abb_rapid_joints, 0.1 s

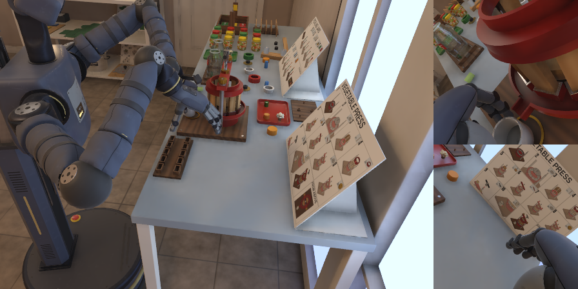R joints 98 61 -63 120 79 -98 55, 478 -247 203, 0 0 -100, 100 0 0, 96, tips 15 -12 123, 21 106 124, 4 106 125, -13 107 122, -28 104 102. L joints 120 21 -117 111 86 -93 138, 495 123 58, 0 -1 -100, -58 -81 0, 42, tips 15 -17 124, 24 -74 126, 6 -75 125, -10 -43 56, -22 -42 51. Torso joints 578. Base. Camera 406 -992 689, 15 80 -59, 99 -15 4
T_ROB_R: MoveAbsJ [98.0,60.6,-62.8,119.9,78.7,-98.1,55.3], vmax, fine, tool0;
T_ROB_R: g_MoveTo 96.0;
T_ROB_R: Set_thumb [14.9,-12.0,123.1];
T_ROB_R: Set_index [21.1,105.7,124.2];
T_ROB_R: Set_middle [3.9,106.3,125.3];
T_ROB_R: Set_ring [-12.5,106.7,121.6];
T_ROB_R: Set_little [-28.1,104.4,102.2];
T_ROB_L: MoveAbsJ [120.2,21.0,-117.4,111.3,86.2,-93.4,138.0], vmax, fine, tool0;
T_ROB_L: g_MoveTo 42.1;
T_ROB_L: Set_thumb [14.9,-17.2,124.3];
T_ROB_L: Set_index [24.0,-74.3,125.7];
T_ROB_L: Set_middle [6.5,-74.5,125.3];
T_ROB_L: Set_ring [-9.9,-42.7,55.9];
T_ROB_L: Set_little [-21.9,-41.8,50.6];
Set_torso [577.7];
Set_base [0.0,0.0,0.0];

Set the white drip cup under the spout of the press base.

T_ROB_L: MoveAbsJ [119.8,20.5,-117.5,109.8,85.7,-93.2,137.4], vmax, fine, tool0;
T_ROB_L: g_MoveTo 27.5;
T_ROB_L: Set_thumb [15.9,-26.1,123.2];
T_ROB_L: Set_index [23.3,-70.7,124.9];
T_ROB_L: Set_middle [6.4,-70.8,124.4];
T_ROB_L: Set_ring [-10.0,-42.9,55.7];
T_ROB_L: Set_little [-21.5,-41.8,50.6];
Set_base [-0.1,0.0,0.0];
